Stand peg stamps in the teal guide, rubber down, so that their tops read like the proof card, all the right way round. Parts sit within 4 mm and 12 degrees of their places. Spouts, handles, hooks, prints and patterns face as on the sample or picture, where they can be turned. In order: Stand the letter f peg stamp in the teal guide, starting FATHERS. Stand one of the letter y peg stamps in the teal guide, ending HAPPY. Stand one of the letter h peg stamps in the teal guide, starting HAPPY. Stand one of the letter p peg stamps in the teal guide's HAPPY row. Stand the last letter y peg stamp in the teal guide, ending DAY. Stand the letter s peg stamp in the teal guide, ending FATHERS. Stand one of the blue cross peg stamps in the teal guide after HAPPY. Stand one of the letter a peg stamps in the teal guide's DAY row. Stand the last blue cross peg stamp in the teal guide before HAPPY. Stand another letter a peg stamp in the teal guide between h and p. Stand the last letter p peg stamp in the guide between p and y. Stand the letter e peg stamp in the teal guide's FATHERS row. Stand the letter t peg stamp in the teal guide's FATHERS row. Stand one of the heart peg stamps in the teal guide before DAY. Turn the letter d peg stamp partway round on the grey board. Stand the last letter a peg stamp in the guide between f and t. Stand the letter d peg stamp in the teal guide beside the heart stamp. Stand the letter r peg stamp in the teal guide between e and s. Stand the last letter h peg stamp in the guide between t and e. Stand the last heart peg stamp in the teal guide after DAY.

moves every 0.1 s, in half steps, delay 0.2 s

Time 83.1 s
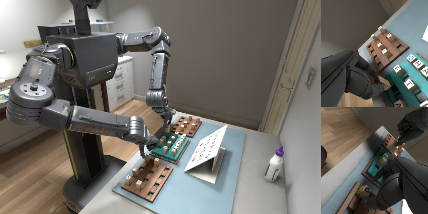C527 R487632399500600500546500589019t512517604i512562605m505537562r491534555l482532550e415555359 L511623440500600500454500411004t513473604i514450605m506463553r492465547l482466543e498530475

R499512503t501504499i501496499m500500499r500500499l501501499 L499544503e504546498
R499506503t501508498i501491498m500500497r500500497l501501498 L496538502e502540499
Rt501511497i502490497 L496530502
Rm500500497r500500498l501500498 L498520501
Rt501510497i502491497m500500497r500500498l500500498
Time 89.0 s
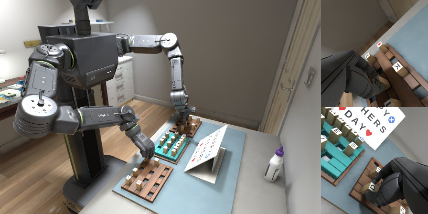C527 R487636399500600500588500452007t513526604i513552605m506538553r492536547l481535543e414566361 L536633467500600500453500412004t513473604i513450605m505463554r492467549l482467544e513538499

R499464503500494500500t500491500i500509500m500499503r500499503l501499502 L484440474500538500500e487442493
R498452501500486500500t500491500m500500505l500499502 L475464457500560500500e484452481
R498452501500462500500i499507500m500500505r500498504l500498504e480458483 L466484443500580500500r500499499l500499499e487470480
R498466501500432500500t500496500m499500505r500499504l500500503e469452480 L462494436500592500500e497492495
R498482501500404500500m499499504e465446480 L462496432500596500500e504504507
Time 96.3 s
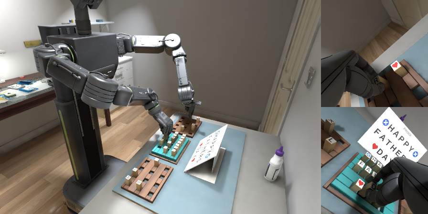C527 R508632435500600500588500453004t513528603i514551604m505538553r491534548l482534544e452557385 L547636487500600500454500411005t512474605i513448606m505463562r492466555l482467550e517541517

Lt501489496
L497498499t501488497i501510497m500500497r500500498l501500498
Lm500500497r500500498l500500498
Lr500500498l500500498
Lm500500497r500500498l500500498
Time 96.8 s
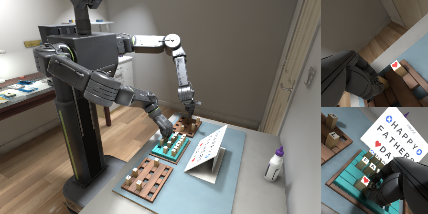C527 R508635435500600500588500453004t513528603i514551604m505538553r491534548l482534544e454556387 L547636487500600500454500411004t513473604i513450605m505463558r492466552l483467547e517541517

hold
Rt500506498i501493498r500501500l500501499 Li502511496m500500498r500500498l500499498
Rt500502500i500498500l500501500 L497488499m500500498r500500498
R497498499t500499500i500501500r500499500l500499500 L497474499
Rt500499500i500501500r500499500l500499500 L498452501
R497496499t500498500i500502500 L496434497500502500500m500499499r499499499l500499499
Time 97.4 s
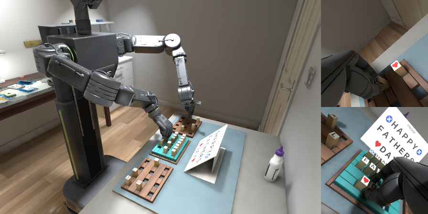C527 R508635435500600500588500453005t513527604i513552605m505538553r491535548l482535543e454556387 L547635487500600500454500411004t512473604i513451605m506463554r492466549l482466544e517541517

R498488501t500498500i500502500 L490428485500510500500e495446503
R497476499t500494500i500506500m500500501r500500501l501500501 L480432465500522500500e490438480
R492462489t500491500i500508500m500499505r500500503l500500503 L463452433500542500500e487446453
R483454473t500492501i499507501m500500505r500499503 L447472403500560500500t502489496r500499499
R465462437500502500500t500494501i499505501m500500505r500500505l500499504 L437488384500574500500
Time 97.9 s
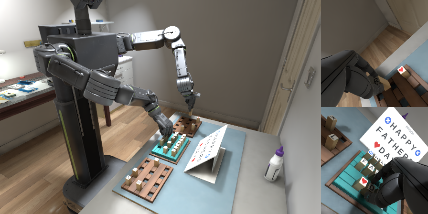C527 R508633435500600500588500453012t513522604i513557605m505538553r492534548l482534544e454555387 L545623483500600500447500415005t512473604i513451605m506462553r491465548l482465543e516531519

R445476402500504500500m500500505l501499503e435466423 L431496376500580500500
R428488375i500501500l501500503e410470409 L429498372500582500500
R421494361500504500500r500500502e389470404 L428498371500584500500
R416498356500506500500m500500501l500500501e376478409 L428498371500584500500e485514440
R416500356e363484423 L428498371498584501500e490528455
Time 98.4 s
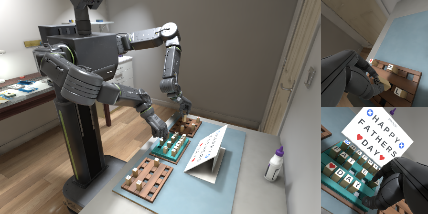C527 R499627418500600500587500451023t513515605i513563606m505537561r492534554l482533549e444549375 L532621459500600500411500454004t513473604i513451605m506462553r491465547l482465543e513526506

R416502356499506503500e349500430 L429500372498584501500e494542463
R419504357499506503500e336512441 L432502373498582501500e495552464
R420510359498506501500e341518459 L434506377497580499500e496556471
R425516368 L438508386497576499500e497566477
R441514400498504501500 L455506413497558499500e497562481
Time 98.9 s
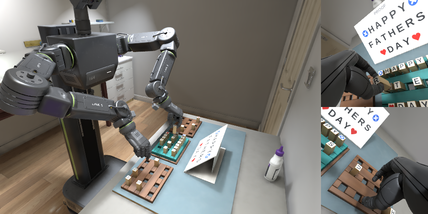C527 R482628387500600501586500448023t513515605i513564605m505537562r492533555l482533550e414547357 L518621431500600501401499514004t513473604i513451605m506462553r491465547l482465543e511532495

R461510434 L470504443497538499500e499544494
R480504470 L486502473498520501500
R492502489 L495502491
hold
hold
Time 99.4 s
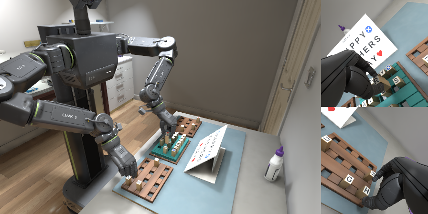C527 R472630370500600500585500447023t513515605i513564605m505537562r492533555l482533550e394548354 L510622416500600501411500546004t513473604i513451605m506462553r491465547l482465543e510542491

L499498503497500499500
hold
hold
hold
hold
hold
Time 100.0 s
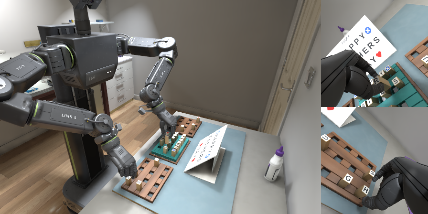C527 R472630370500600500584500446023t513515605i513564605m505537562r492533555l482533550e393548354 L510622416500600500411500546004t513473604i513451605m506462553r491465547l482465543e510542491

R500498504
L500500504
hold
hold
L499498503
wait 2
R499510503t500506500i500494500 L501506502500498500500
R500520504t500512500i500488500 L503516501
R500528504t500513500i501487500 L503532501
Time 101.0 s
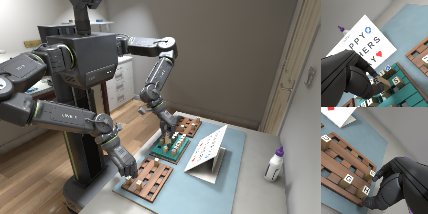C527 R472630370500600500584500446023t513515605i513564605m505537562r492533555l482533550e394548354 L510622416500600500411500546004t513473604i513451605m506462553r491465547l482465543e510542491

R500530504t500504499i500496499 L503544501500498500500e497544499
R499522503t500509497i501491497m500500499r500501499l501500499 L501548502e497556504
R499514503t500502499i500496499m500500501r500500501l501500500 L499544503
Rt500506499i501493499m500500499r500500499 L497538504
Rt501510497i502489497m500500497r500500498l500500498 L497530504
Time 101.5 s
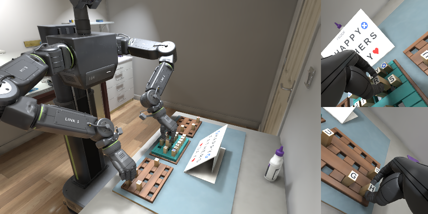C527 R472635370500600500584500446005t513527604i513551605m505537562r492534555l482533550e396550355 L510629416500600500411500545004t513473604i513451605m506462553r491465547l482465543e510548491

Rt501512496i502488496 L497520504
Rm500500497r500500498
Rm500500497r500500498l501500498
Rt502511497r500500498
Rm500500497r500500498l501500498
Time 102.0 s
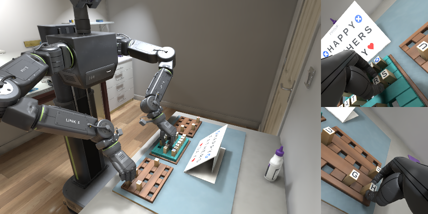C527 R472636371500600500584500446004t512527604i513550605m505537559r492534553l482533548e396550355 L510635416500600500411500545004t513473604i513451605m506462553r491465547l482465543e509554491

hold
R500494500m500500498r500500498l500500498 L501498502t501495499i501505499
R498484501m500500498r500500498 Lt500499500i500500501
R499464503 Lt500501500i500499500
R499440503 L499498503t500502500i500499499
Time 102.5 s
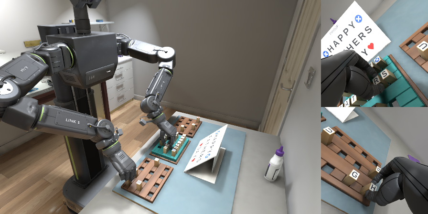C527 R472636370500600500584500446004t513527604i513550605m506537554r492533549l482533544e396550355 L510635416500600500411500545006t513474604i514450606m506462553r491465547l482465543e509554491

R505426509 L499492503t500502500i500498499
R513424520 L499482503t500503500i499497500
R530438541 L504470507500496500500t500508500i499490500m500501503r500500502l500500501
R548462567500498500500e573488505 L512460519500490500500t500509500i500489500r500501503l500502505
R566482588500496500500e600494511 L530462545500472500500t500506500i500492500m500501506r500502504l500501503e516472526
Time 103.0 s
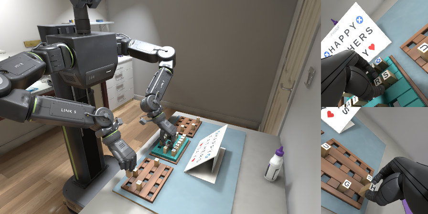C527 R474624372500600500584500446004t513527604i513550605m506537554r492533549l482533544e393546354 L510633416500600500411500545011t513477604i513446605m506462553r491465547l482465543e509553491

R572494600500496500500e618500520 L556472581500446500500i500496500m500501506r500501505e521478545
R576496603500494500500e621506529 L580484614500426500500m500500505l500500501e521462545
R575498605e620508537 L592492635500412500500r500499503e518442543
R575498605499494498500e618510545 L601496646500404500500r500500502l500500501e513438534
R575498605e614512554 L604496649502400499500l500500501e510446536
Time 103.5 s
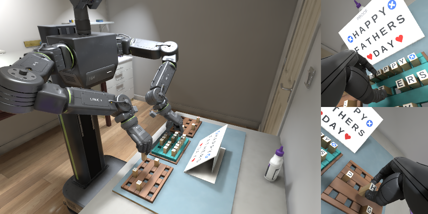C527 R488620390499600500586501449004t513527604i513550605m506537554r492533549l482533544e412545357 L520628430500600500401500515022t513485604i513436605m506464561r492466554l481466547e513548498

R577498604501496497500e608512561 L607498649502398499500l501500501e511468546
R577500604502496499500e603514568 L605500650502398499500l501500501e511486546
R574504603502494499500e596516572 L604506649502400499500l500500501e511498546
R572506600 L600512644502404499500l500500501e510516545
R559508584499496498500 L583514621502420499500e507524535
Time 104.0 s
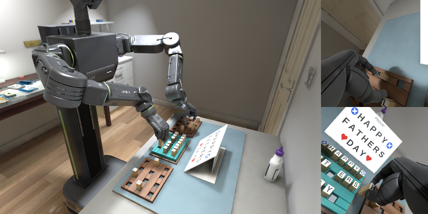C527 R506621414500600500588500452004t513527604i513550605m506537554r492533549l482533544e440548371 L544628464500600499420499440023t513485604i513436605m506463562r492466555l482467548e516538509

R542506559 L560512589502442499500e504522521
R523504535 L534506552500464500500l500500501e503518510
R508500516502498499500
R500500504 L503500510
Ll501501500
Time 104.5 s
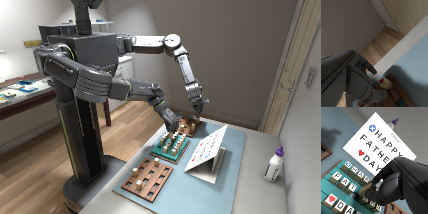C527 R515622426500600500588500453004t513527604i513550605m506537554r492533549l482533544e450550381 L557630481500600499449499414023t513485604i513436605m506463562r492466555l482467550e517541515

hold
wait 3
R496498497 L496496497
hold
hold
L497498499
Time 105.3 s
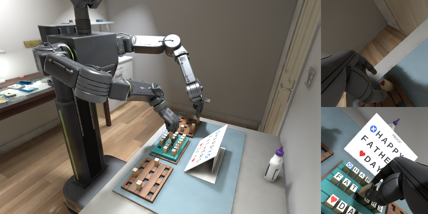C527 R515622426500600501589500454004t513527604i513550605m506537553r492533549l482533544e450550381 L557630481500600500451500413023t513485604i513436605m506463562r492466555l482467550e517541515

R497500499
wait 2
R500506500500502500500 L498510501t500495500i500505500
R502516499 L499520503t500489500i500511500
R502532499 L499528503t500489500i500512500
R500544500 L498530501i500506500
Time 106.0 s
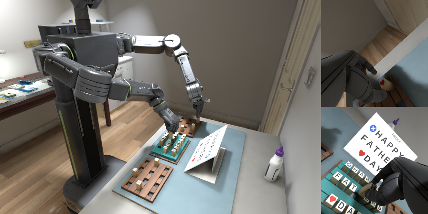C527 R515623426500600501588500453004t513527604i513550605m506537554r492533549l482533544e450551381 L557631481500600500451499413019t513482604i513439605m506463562r492466555l482467550e517542514

R498548501 L498524501t500497499i500505499
R497544499 L497514499t500501500i500502500
R496536500499500498500
R496530500 Lt500495499i501505499r500500499
R496520502 Lt501490497i502510496m500500497r500500497l500500498
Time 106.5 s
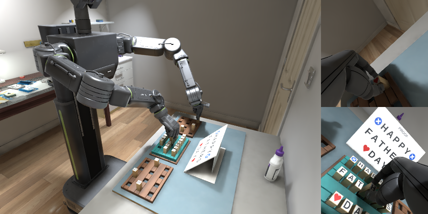C527 R515632426500600500588501453004t513527604i513550605m506537554r492533549l482533544e450557383 L557636481500600500451500413006t513475604i513448605m506463562r492466555l482467550e517546513

Lt501489497i502511496
Lt501489497l501500498
Lm500500497r500500498l501500498
Lr500500498
Lm500500497r500500498l500500498
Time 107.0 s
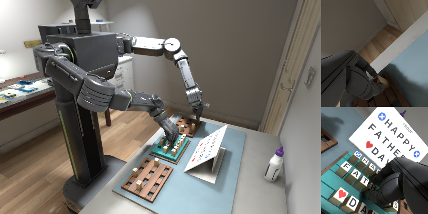C527 R515635426500600500588500453004t513527604i513550605m506537554r492533549l482533544e450559383 L557636481500600500451500413004t513473604i514450605m506463558r492466552l483467547e517546513

Rt500506498i501494498 L498492501
R497498499t500501500i500500501 L498482501m500500498r500500498l500500498
Rt500499500i500501500 L498462501
Rt500498500i500501500 L497442499m500500498r500499498l500499499
R499492498t500498500i500502499 L489428492500508500500e500448509
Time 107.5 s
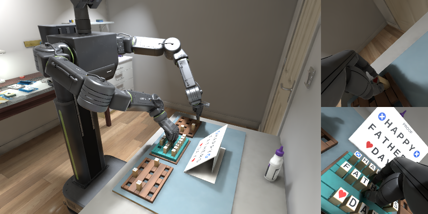C527 R515635426500600500588500453006t513526604i513551606m506537553r492533549l482533544e450559383 L557634481500600500451499413004t513473604i514450605m506463555r492467549l482467544e517544514

R497482499t500497500i499503500e504486500 L475426477502518499500e495434498
R495468494t500492500i499509500m500500502r500500502l500500502 L451440449502538499500m500499499r500499499l500499499e490432476
R486454482t500491500i500510500m500499506r500501504 L421462417500560500500e487442462
R471450452i500508500l500499503 L396482392501578502500
R449454414m500500505r500499503l500500503 L383492378501588502500
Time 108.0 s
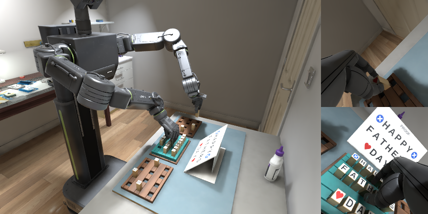C527 R514632425500600500588500453015t513520604i512558605m506537555r492533550l482533545e450557383 L552622476500600500439500421004t513473604i514450605m506462553r492465548l482466543e516534515

R428460379m500500504r500500502l500500503e404460410 L376496370500594500500e480484431
R415466357r500500502e378458404 L374498370500596500500r499499499l500499500e481496433
R409468347e359458411 L373500368498596501500e478502432
R405468344r500500501l500500501e347464422 L374502370498596501500e480516436
R409468347e344468439 L377504372498596501500e484532443
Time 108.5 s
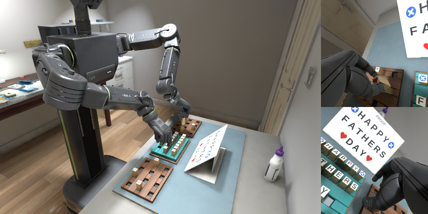C527 R502623404501600500588499453022t512515604i512563605m506536562r492534554l482533549e435548368 L528620450500600501403500474004t513473604i514450605m506462553r491465547l482465543e513528502

R412470352 L382506377498592501500e485542449
R424476375 L399508397498578501500e489548461
R446482413 L427506425498556501500e495546478
R467488450498498501500 L457504457498534501500e499532489
Le501518497
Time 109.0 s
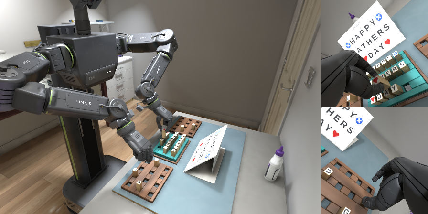C527 R484617372501600501588500453022t512515604i512563605m506536562r492534555l482533550e399542355 L503622423500600501408500540004t513473604i514450605m506462553r491464547l482465543e509535489

hold
hold
hold
hold
hold
R500498504
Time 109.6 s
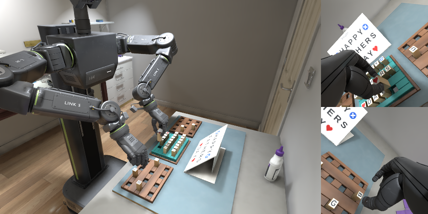C527 R482616369500600500589500454022t512515604i512563605m506536562r492534555l482533550e396541354 L501622421500600500411500546004t513473604i514450605m506462553r491464547l482465543e509537489

L502500504
R500498504
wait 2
L500506504500496500500t502489497
L498516505500494500500
L498532505500494500500
